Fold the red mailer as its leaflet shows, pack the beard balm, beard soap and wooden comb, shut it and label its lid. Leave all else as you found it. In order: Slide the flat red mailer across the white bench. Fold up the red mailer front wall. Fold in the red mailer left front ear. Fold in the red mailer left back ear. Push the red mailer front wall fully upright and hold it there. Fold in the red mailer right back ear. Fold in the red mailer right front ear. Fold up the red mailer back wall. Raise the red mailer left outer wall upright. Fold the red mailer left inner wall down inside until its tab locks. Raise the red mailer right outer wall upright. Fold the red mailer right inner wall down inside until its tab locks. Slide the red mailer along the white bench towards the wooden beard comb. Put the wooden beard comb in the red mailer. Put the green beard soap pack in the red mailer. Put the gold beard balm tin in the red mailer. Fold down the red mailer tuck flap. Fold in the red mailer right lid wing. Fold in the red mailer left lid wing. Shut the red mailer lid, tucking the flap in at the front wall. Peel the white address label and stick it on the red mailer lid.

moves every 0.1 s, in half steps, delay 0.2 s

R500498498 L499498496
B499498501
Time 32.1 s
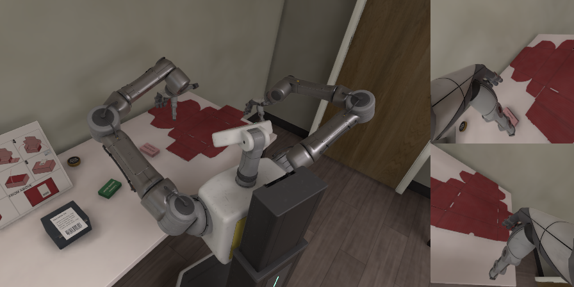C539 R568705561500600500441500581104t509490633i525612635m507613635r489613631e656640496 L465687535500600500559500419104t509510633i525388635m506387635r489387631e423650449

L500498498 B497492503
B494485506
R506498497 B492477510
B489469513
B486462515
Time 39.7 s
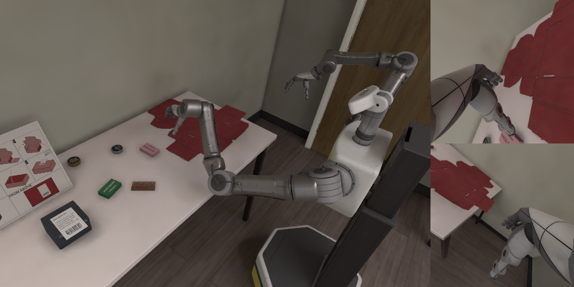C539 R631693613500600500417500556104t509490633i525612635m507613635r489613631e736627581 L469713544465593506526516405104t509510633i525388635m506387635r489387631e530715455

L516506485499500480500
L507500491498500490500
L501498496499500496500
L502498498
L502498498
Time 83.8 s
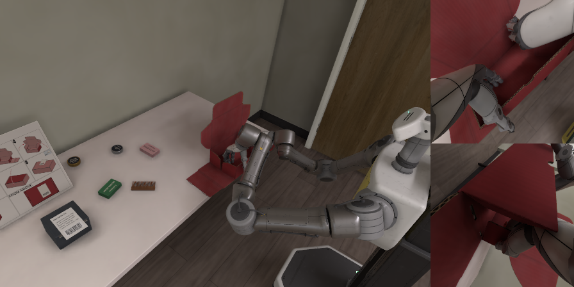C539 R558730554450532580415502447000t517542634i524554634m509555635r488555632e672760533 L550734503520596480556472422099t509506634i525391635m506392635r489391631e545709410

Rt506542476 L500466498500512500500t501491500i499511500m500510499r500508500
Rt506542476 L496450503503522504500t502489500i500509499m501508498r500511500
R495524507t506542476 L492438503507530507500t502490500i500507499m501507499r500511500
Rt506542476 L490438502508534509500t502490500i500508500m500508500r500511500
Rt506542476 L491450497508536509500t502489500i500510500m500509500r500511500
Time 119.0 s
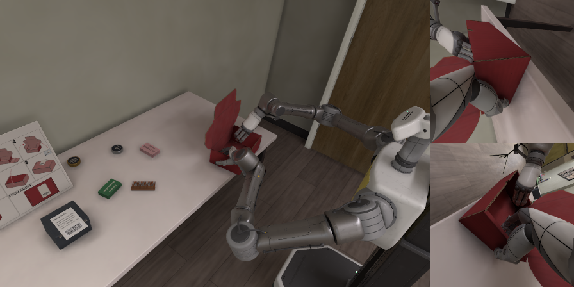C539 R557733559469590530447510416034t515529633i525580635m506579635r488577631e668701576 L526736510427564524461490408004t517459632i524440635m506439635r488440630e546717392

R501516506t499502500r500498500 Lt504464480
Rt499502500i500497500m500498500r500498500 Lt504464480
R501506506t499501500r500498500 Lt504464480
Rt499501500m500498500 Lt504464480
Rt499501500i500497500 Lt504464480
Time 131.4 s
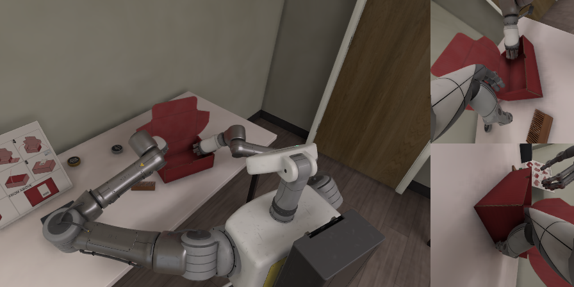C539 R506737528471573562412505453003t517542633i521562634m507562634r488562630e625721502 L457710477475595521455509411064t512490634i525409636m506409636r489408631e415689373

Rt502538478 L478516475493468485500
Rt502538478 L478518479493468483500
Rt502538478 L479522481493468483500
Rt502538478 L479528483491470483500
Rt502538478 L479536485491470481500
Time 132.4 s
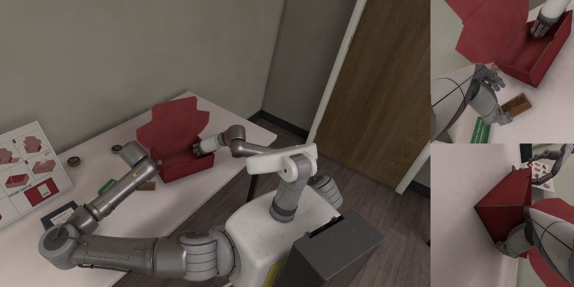C539 R506737528471573562412505453003t517542633i521562634m507562634r488562630e625721502 L448723468500600500512500401064t512490634i525409636m506409636r489408631e414696364

Rt501538478
Rt501538478
Rt501538478
Rt501538478
Rt501538478 L501496496
Rt501538478
Rt501538478
Rt501538478
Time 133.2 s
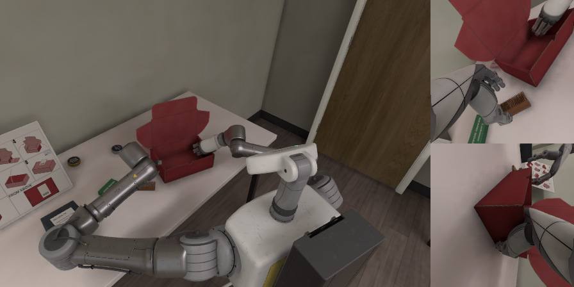C539 R506737528471573562412505453003t517542633i521562634m507562634r488562630e625721502 L447724467500600500513500401064t512490634i525409636m506409636r489408631e414696364

Rt501538478
Rt501538478 L500502500
Rt501538478 L500518500
Rt501538478 L500534502
Rt501538478 L500542502
Rt501538478 L500542502
Rt501538478 L502534500
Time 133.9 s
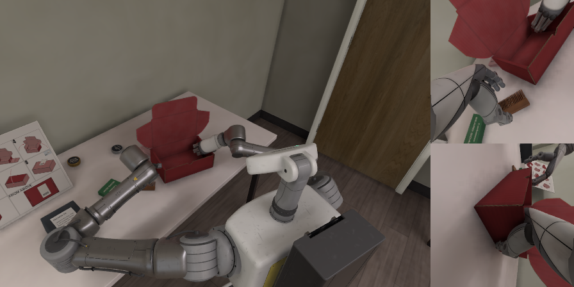C539 R506737528471573562412505453003t517542633i521562634m507562634r488562630e625721502 L447728468500600500513500401064t512490634i525409636m506409636r489408631e415699364

Rt501538478 L502526500
Rt501538478 L502522500
Rt501538478 L502520498
Rt501538478 L502512498
Rt501538478
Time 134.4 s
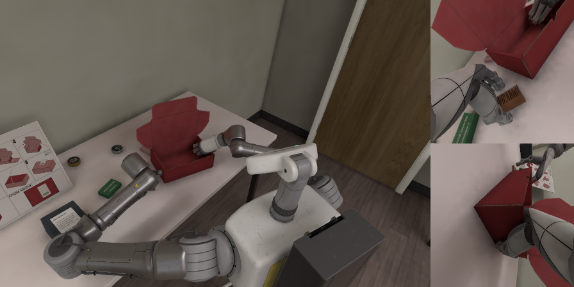C539 R506737528471573562412505453003t517542633i521562634m507562634r488562630e625721502 L447738468500600500513500401064t512490634i525409636m506409636r489408631e416704363

Rt501538478
Rt501538478 Lt501497500i500501500m500502500r500502500
Rt501538478 Lt501494500i500504500m500505500r500505500
Rt501538478 Lt501494500
Rt501538478 Lt501495500i500505500m500505500r500505500
Rt501538478 Lt501496500i500505500m500505500r500505500
Rt501538478 Lt501497500i500505500m500505500r500505500
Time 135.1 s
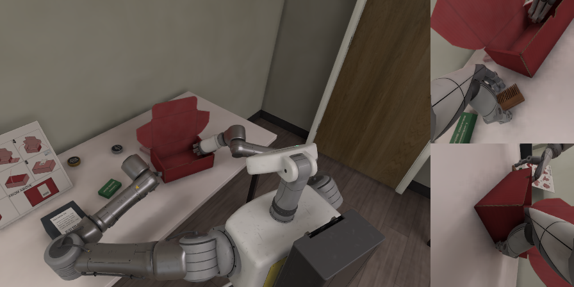C539 R506737528471573562412505453003t517542633i521562634m507562634r488562630e625721502 L447739468500600500513500401056t513485634i525412636m506413635r489412631e416705362

Rt501538478 Lt501497500i500505500m500505500r500505500
Rt501538478 Lt501496500i500506500m500505500r500505500
Rt501538478 Lt500501500i500506500m501500500r500505500
Rt501538478 Lt500499500i500502500m500501500r500505500
Rt501538478 Lt501490499i499505499m500503499
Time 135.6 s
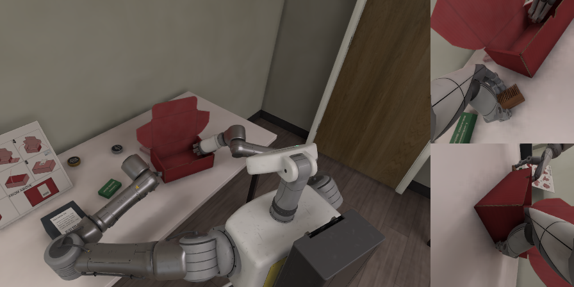C539 R506737528471573562412505453003t517542633i521562634m507562634r488562630e625721502 L447739468500600500513500401047t513482634i525418636m506418636r489419631e416705362

Rt501538478 Lt502481497i499508498m500506498
Rt501538478 Lt502476495i499511497m500507498r500503499
Rt501538478 Lt502478495r500504499
Rt501538478 Lt502479496i499511498m500506499
Rt501538478 Lt501482497m500507499
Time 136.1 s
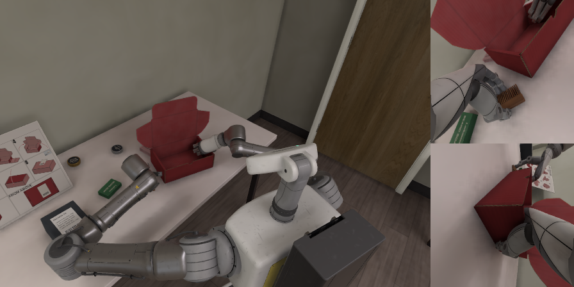C539 R506737528471573562412505453003t517542633i521562634m507562634r488562630e625721502 L447739468500600500513500401043t514480634i525421635m507420635r489423632e416705362

Rt501538478 Lt501481496i499511498r500501500
Rt501538478 Lt501480496r500501500
Rt501538478 L502498498t501480495m500508498
Rt501538478 L502492498t501480495r500501500
Rt500538478 L500482500t501481496r500501500
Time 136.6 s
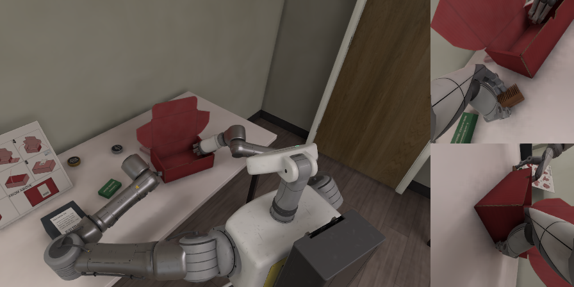C539 R506737528471573562412505453003t517542633i521562634m507562634r488562630e625721502 L447738468500600500513500401039t514478634i525423635m507420635r489427631e416705362

Rt500538478 L502468500t501482496i499512497r500501500
Rt500538478 L507436505505498503500t501482496r500501500
Rt500538478 L514406514511494506500t501482496e495458529
Rt500538478 L531402527516488510500t501482496
Rt500538478 L548414543518484511500t501482496
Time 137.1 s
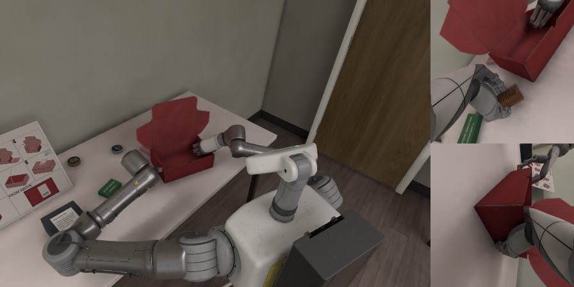C539 R506737528471573562412505453003t517542633i521562634m507562634r488562630e625721502 L448731469499600501514502401039t514476634i525423635m507420636r489429631e415701364

Rt500538478 L562430555518484509500t501482496
Rt500538478 L572442559515484508500t501482496m499509497
Rt500538478 L579454564513482504500t501482496
Rt500538478 L582466568509482503500t501482496
Rt500538478 L584484569504482501500t501482496
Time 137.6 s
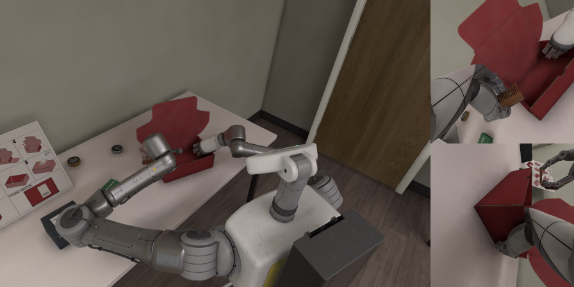C539 R506737528471573562412505453003t517542633i521562634m507562634r488562630e625721502 L460709481490598516526518405039t514476634i525423635m507420636r489429631e419696385

Rt500538478 L585500571502480498500t501482496e569494610
Rt500538478 L576522571496476490500t501482496
Rt500537478 L561544565492474485500t501482496
Rt500537478 L541574550485484484500t501482496
Rt500537479i501480491 L519594531479494485500t501482496
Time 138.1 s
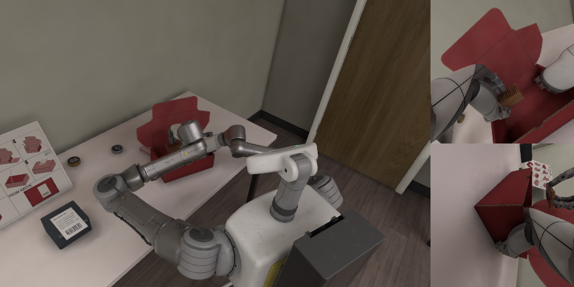C539 R506737528471573562412505453003t517542633i521562634m507562634r488562630e625721502 L482707501489598515545519413039t514477634i525423635m506420636r489429631e436695416

Rt500537479 L504606513484498486500t501482496e516552497
Rt500537479i498482492 L498604502490500491500t501482496e504550485
Rt501539478i496490496 L497574496t501482496
Rt501539478r500495498 L497538496t501482496
Rt500535482i498488495m499490496 L497518496t501482496
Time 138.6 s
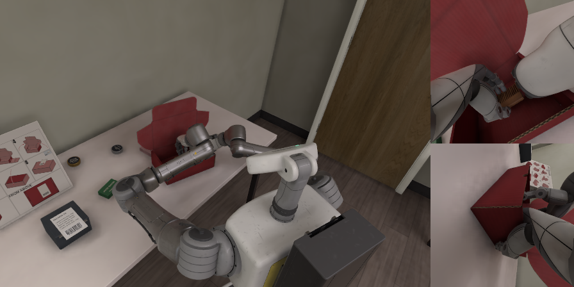C539 R506737528470572562412504453003t517541633i527559633m507561634r488562630e625721501 L489732509500600500553500415039t514476634i525423635m506420636r489429631e446706422

Rt501538479i497486494m499488495 L497512496t501482496
Rt501538479 Lt500482496r500499500
Rt500535482i498488495m499490495r500496498 Lt500486497i499509498m500507498
Rt501538478i497485493m499488494r500495498 Lt500495499i500503499m500502499r499500500
Rt501538478 Lt500501500i500499500m500499500r500501500
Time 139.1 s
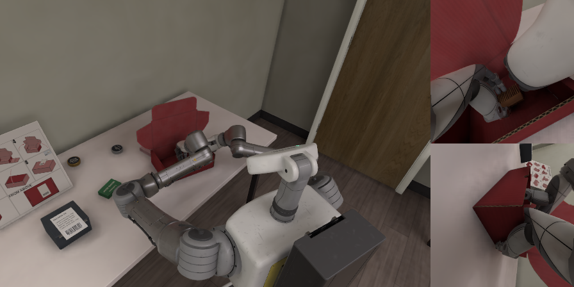C539 R506737528470572562412504453003t517542633i525561634m507562634r488563630e625721501 L489737509500600501553501415039t514477634i525423635m506420635r489429631e446709421

Rt501538479i497485494m500489495 Lr500499500
Rt501538479 L500504498i500498501m500498501
Rt501538479 Lt500501500r500498500
Rt501538478i497485493 Lt500502500i500495501m500495501r500497500
Rt501538478 Lt499507500i500489500m500491500r500491500
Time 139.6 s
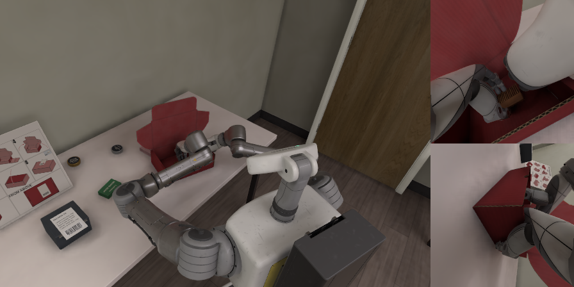C539 R506737528470572562412505453003t517542633i525561634m506562634r488563630e625721501 L489737509500600501553501415042t514479634i525423635m506419635r489428631e446709421

Rt501538479i498484493 Lt499509500i500484500m500490500r500485501
Rt501538479 Lt499507500i501483500m500495500r500486501
Rt501538478 Li500494500m500499500
Rt501538478i497486494 Li500502500m500501500
Rt501538478m499488494
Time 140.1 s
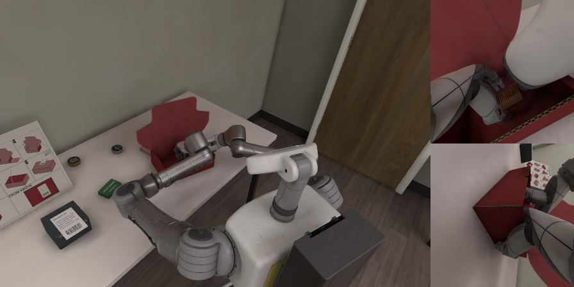C539 R506737528470572562412505453003t517542633i526561634m507562634r488563630e625721501 L489738509500600500553500415062t512487634i525408635m506409635r489413632e446709421

Rt501538478 Li500503500
Rt501538479
Rt501538479i497485494
Rt501538479m499489495
Rt501538478
Rt501538479i498484493
Rt501538479
Rt501538478i497485493 L497498496
Rt501538478i497486494
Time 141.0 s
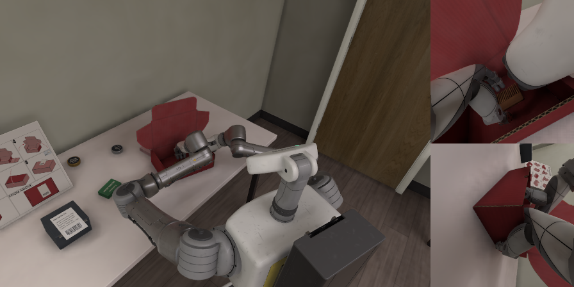C539 R506737528470572562412505453003t517542633i525561634m506562634r488563630e625721501 L489738509500600500553500415062t512488634i525410635m506410635r489410632e446709421

Rt501538479
Rt501538479i498484493
Rt501538479
Rt501538479i497485494 L500490498
Rt501538478i497486494 L500476498
Rt501538479 L500450498t500502500i500497500m500497500r500497500
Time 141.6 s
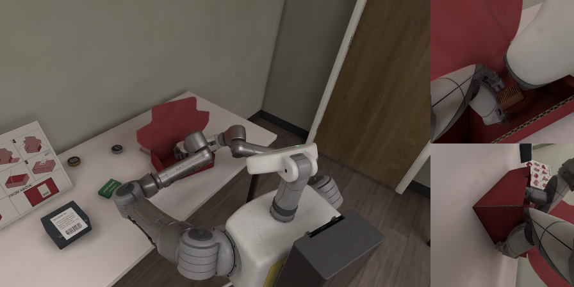C539 R506737528470572562412504453003t517542633i526561634m506562634r488563630e625721501 L488738508500600500553500415062t512488634i525410635m506410635r489410632e446709420

Rt501538479 L502420498505500503500
Rt501538479 L501406492511500508500
Rt501538479 L499414484520500513500t500501500e486460500
Rt501538479 L484422474520498509500
Rt501538479 L459428462512494496500
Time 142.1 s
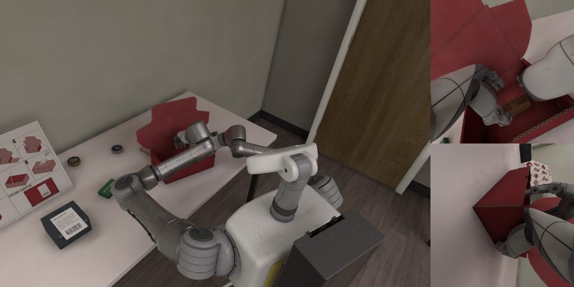C539 R506737528470572562412504453003t517542633i526561634m506562634r488563630e625721501 L488720508496600506553508416066t512490634i525407635m506408635r489407632e445702423

Rt501538478i497485493 L437440451506490489500e448468452
Rt501538478 L424456445502488488500e437460435
Rt501538479 L418470442500486490500e437454427
Rt501538479 L414482443499484492500e440462419
Rt501538479 L412490445499484492500e451480421
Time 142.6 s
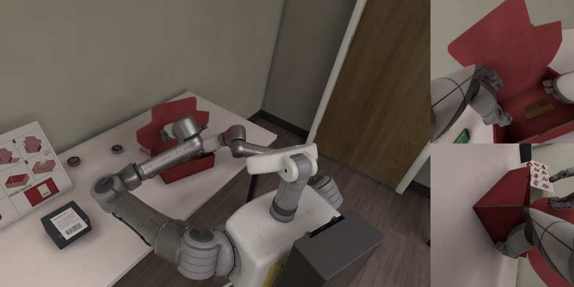C539 R506737528470572562412504453003t517542633i526561634m506562634r488563630e625721501 L474704497499599515560513421067t512490634i525407635m506407635r489407632e433693412

Rt501538479 L412498445499484492500e459496422
Rt501538479 L412506445499482494500
Rt501538478 L412510445497482496500
Rt501538478 L414514447497482496500
Rt501538478 L415518449497480496500
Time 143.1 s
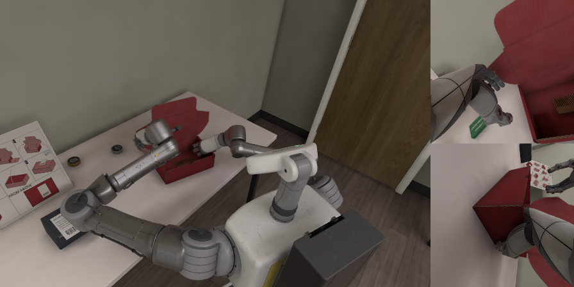C539 R506737528470572562412504453003t517542633i526561634m506562634r488563630e625721501 L450704482504599515572508432067t512490634i525407635m506407635r489407632e420688390

Rt501538478 L415526451497478496500
Rt501538478 L415532453495478497500e488506439
Rt501538478 L420542454494476499500e491506445
Rt501538478 L426550457494474499500
Rt501538478i496484493r501495498 L440554467494476499500
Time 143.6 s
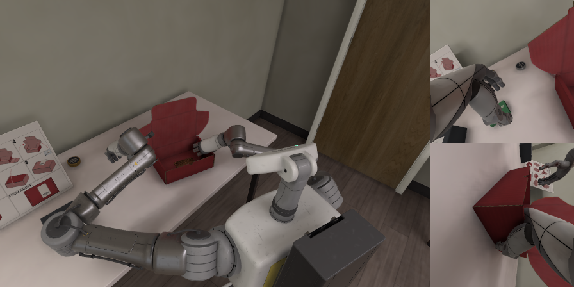C539 R506737528470572562412504453003t517542633i526561634m506562634r488563630e625721501 L426711469505599513585503447067t512490634i525407635m506407635r489407632e414690371

Rt501538478 L460552478494478501500
Rt501536481i497486494m500490495 L480538489494484503500
Rt501536480i498484493m500489495 L493516495
Rt501538478i498483492
Rt501538479
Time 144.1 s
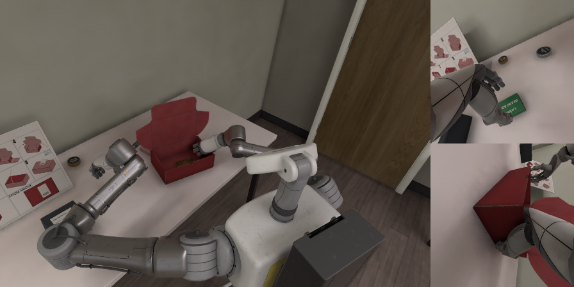C539 R506737528470572562412505453003t517542633i525561634m506562634r489563630e625721501 L414724462503600509593500463067t512490634i525407635m506407635r489407632e414694364

Rt501538479i497484493
Rt502538478i496484493
Rt502538478
Rt502538479 L504498501
Rt502538478i498483492
Rt501538478 L504498501
Rt502538478
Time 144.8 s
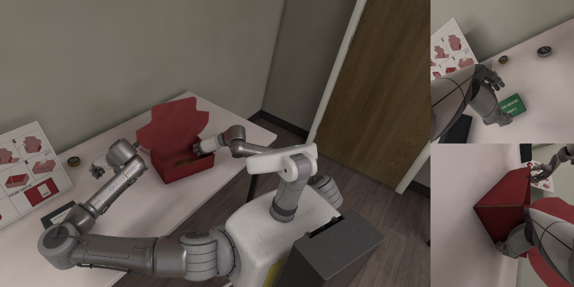C539 R506737528470572562412505453003t517542633i524561634m506562634r489563630e625721501 L414724462503600509593501463067t512490634i525407635m506407635r489407632e414695364

Rt502538479
Rt502538479i496484493 L502500498
Rt502538479 L499516496500502500500
Rt502538478i497483492m500488494 L497534496
Rt502538478i498482492 L497544496500504500500
Rt502538478 L499544494
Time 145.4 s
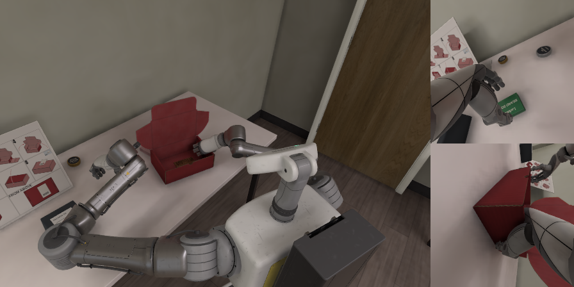C539 R506737528470572562412505453003t517542633i524561634m506562634r489563630e625721501 L414724463503600509593501463067t512490634i525407635m506407635r489407632e414695364

Rt502538478i497483492 L499534496502502500500
Rt502538478 L500524498
Rt502538478 L502520500
Rt502538478i498482492 L502516500e500504502
Rt502538478 L502508498
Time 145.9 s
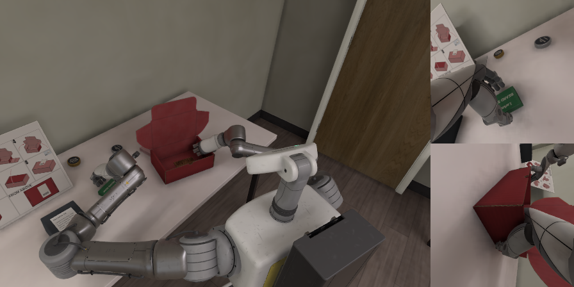C539 R506737528470572562412505453003t517542633i524561634m507562634r489563630e625721501 L413736462503600509592501461067t512490634i525407635m506407635r489407632e415701361

Rt502538478 L502502498
Rt502538478i498483492
Rt502538478 Lt500498500i500502500m500502500r500501500
Rt502538478 Lt501494500i500505500m500505500r500505500
Rt502538479i496484493 Lm500505500
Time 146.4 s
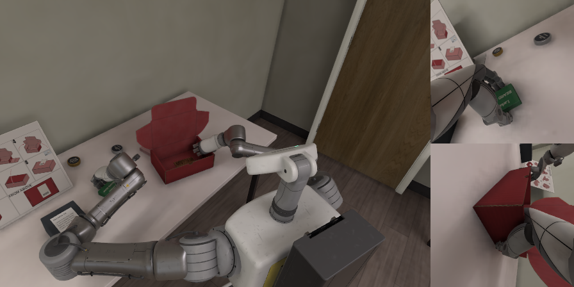C539 R506737528470572562412505453003t517542633i525561634m507562634r489563630e625721502 L413738462503600509592501461067t512490634i525407635m506407635r489407632e415701360

Rt502538478 Lt501495500i500505500m500505500r500505500
Rt502538478 Lt501496500i500505500m500505500r500505500
Rt502538478i498482492 Lt501496500i500505500m500505500r500505500
Rt502538478 Li500505500m500505500r500505500
Rt502538478 Lt500501500i500505500m500501500r500506500
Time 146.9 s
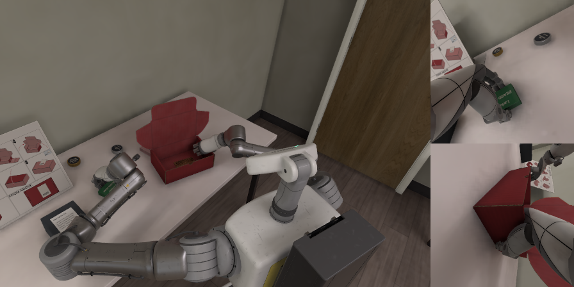C539 R506737528470572562412505453003t517542633i523561634m507562634r489563630e625721501 L413738462503600509592501461052t513483634i525415635m506415636r489415632e415701360

Rt502538478 Lt500497500i500501500m500501500
Rt502538478i497483492 Lt501489499i500503499m500502499r500502499
Rt502538478 Lt501481498i500506499m500504499r500502499
Rt502538478 Lt501481497i499508499m500504499
Rt502538478i499482492 Lt501482497i499510499m500506499r500502500
